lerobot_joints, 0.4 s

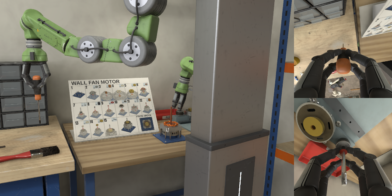R joints 18 -21 65 54 46 -110 -108, 498 -285 87, 18 13 -98, -59 80 0, 11, tips 18 -12 146, 18 15 146, -18 7 146, -18 -7 146. L joints 35 9 71 37 111 159 144, 484 473 269, 0 0 -100, -38 -93 0, 7, tips 18 13 146, 18 -11 146, -18 -11 146, -18 12 146. Torso joints 842. Base. Camera -663 665 423, 83 -53 -19, -54 -84 1
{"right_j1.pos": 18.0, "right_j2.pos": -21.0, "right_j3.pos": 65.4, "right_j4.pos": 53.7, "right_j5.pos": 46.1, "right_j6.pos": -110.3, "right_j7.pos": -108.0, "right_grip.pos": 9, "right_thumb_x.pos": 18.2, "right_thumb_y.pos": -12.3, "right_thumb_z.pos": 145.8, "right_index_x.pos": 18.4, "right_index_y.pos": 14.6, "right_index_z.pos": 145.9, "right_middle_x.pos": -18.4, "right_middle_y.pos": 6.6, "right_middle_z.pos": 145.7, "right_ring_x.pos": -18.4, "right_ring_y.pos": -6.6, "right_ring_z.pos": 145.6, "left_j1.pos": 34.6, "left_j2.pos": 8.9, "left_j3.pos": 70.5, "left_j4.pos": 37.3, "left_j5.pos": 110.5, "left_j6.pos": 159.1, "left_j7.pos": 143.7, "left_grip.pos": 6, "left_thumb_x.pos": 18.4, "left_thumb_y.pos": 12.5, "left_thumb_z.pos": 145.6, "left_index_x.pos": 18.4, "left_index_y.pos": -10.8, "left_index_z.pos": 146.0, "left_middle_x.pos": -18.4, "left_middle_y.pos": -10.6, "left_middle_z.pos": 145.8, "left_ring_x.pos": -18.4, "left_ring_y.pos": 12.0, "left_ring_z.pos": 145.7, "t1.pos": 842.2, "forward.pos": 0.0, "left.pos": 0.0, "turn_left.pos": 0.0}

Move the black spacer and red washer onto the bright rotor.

{"right_j1.pos": 18.1, "right_j2.pos": -21.0, "right_j3.pos": 65.4, "right_j4.pos": 53.6, "right_j5.pos": 46.1, "right_j6.pos": -110.4, "right_j7.pos": -108.0, "right_grip.pos": 6, "right_thumb_x.pos": 18.2, "right_thumb_y.pos": -11.3, "right_thumb_z.pos": 145.8, "right_index_x.pos": 18.4, "right_index_y.pos": 13.6, "right_index_z.pos": 145.9, "right_middle_x.pos": -18.4, "right_middle_y.pos": 5.6, "right_middle_z.pos": 145.7, "right_ring_x.pos": -18.4, "right_ring_y.pos": -5.5, "right_ring_z.pos": 145.6, "left_j1.pos": 34.6, "left_j2.pos": 8.9, "left_j3.pos": 70.6, "left_j4.pos": 37.3, "left_j5.pos": 110.5, "left_j6.pos": 159.1, "left_j7.pos": 143.7, "left_grip.pos": 0, "left_thumb_x.pos": 17.0, "left_thumb_y.pos": 3.3, "left_thumb_z.pos": 141.6, "left_index_x.pos": 20.4, "left_index_y.pos": 7.0, "left_index_z.pos": 137.7, "left_middle_x.pos": -16.4, "left_middle_y.pos": 6.6, "left_middle_z.pos": 137.7, "left_ring_x.pos": -16.4, "left_ring_y.pos": -9.1, "left_ring_z.pos": 135.7, "t1.pos": 842.3, "forward.pos": -0.1, "left.pos": 0.0, "turn_left.pos": 0.0}
